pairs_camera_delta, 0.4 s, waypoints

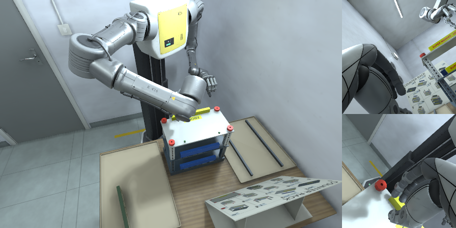R 19 8 780, 10 69 72, -55 -57 62, 23, tips 15 31 134, 26 70 136, 7 70 135, -11 43 72. L 256 -141 1134, 18 92 -34, -5 35 93, 19, tips 12 -8 134, 22 -42 120, 5 -43 116, -11 -41 115. Base. Camera 871, -2 -71 -71

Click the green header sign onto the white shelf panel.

R: position x=-95 y=+94 z=-35 rotation rx=-6.4 ry=-15.0 rz=-19.6 grip=-1 thumb thumb_x=+0 thumb_y=+0 thumb_z=+0 index index_x=+0 index_y=+0 index_z=+0 middle middle_x=+0 middle_y=+0 middle_z=+0 ring ring_x=+0 ring_y=+0 ring_z=+0 | L: position x=+0 y=+0 z=+0 thumb thumb_x=+0 thumb_y=+0 thumb_z=+0 index index_x=+0 index_y=+0 index_z=+0 middle middle_x=+0 middle_y=+0 middle_z=+0 ring ring_x=+0 ring_y=+0 ring_z=+0 | base forward=+0 left=+0 turn_left=+0.0
